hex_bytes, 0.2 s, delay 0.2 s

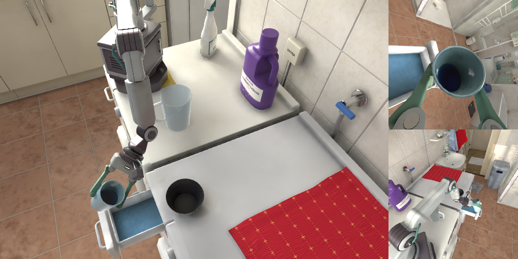R -248 738 353, -52 53 -67, -80 -58 16, 66. Camera 1687, 0 78 63, 100 0 0

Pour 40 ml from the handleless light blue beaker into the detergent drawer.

8068037F681D7F281A706
